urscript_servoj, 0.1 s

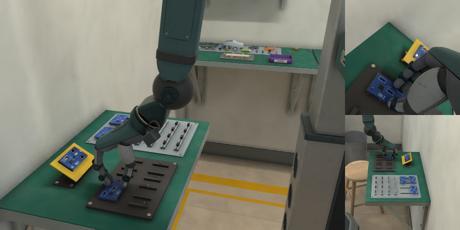R joints 87 59 114 -32 7, 107 -508 25, 8 -2 -100, -5 -100 2, 20, tips 15 28 124, 21 61 125, 4 65 124. Torso joints 755. Base. Camera 619 -245 427, -88 -24 -41, -26 97 0
servoj([1.5160, 1.0325, 1.9895, -0.5502, 0.1296])
rq_move(201)
set_thumb([0.015, 0.028, 0.124])
set_index([0.021, 0.061, 0.125])
set_middle([0.004, 0.065, 0.124])
set_torso([0.755])
set_base([0.000, 0.000, 0.0000])

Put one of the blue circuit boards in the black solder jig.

servoj([1.5153, 1.0374, 1.9853, -0.5502, 0.1319])
rq_move(160)
set_thumb([0.016, 0.021, 0.124])
set_index([0.021, 0.071, 0.125])
set_middle([0.004, 0.073, 0.125])
set_base([0.000, 0.000, -0.0002])
